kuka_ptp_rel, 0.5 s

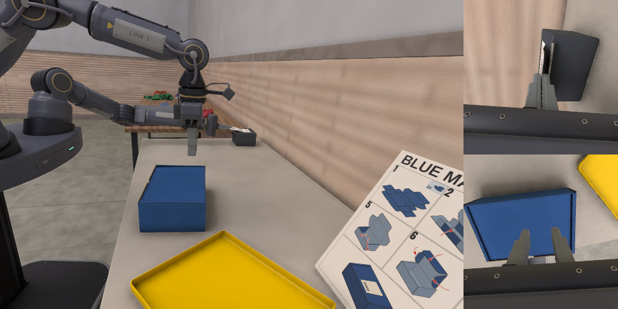R joints -9 54 -10 52 -12 75 3, 635 -198 196, 0 0 -100, 4 -100 0, 30. L joints 60 100 97 48 -65 3 -147, 755 545 89, 98 15 -12, -12 -2 -99, 0. Torso joints 548. Base. Camera 701 -827 397, 5 95 -32, 100 -4 6

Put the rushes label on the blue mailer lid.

R: PTP_REL {A1 0.03, A2 0.06, A3 0.00, A4 0.11, A5 0.00, A6 -0.18, A7 0.01}
L: PTP_REL {A1 1.52, A2 -18.16, A3 -26.00, A4 11.80, A5 23.57, A6 -12.63, A7 6.20}
SET_torso({t1 1.3})
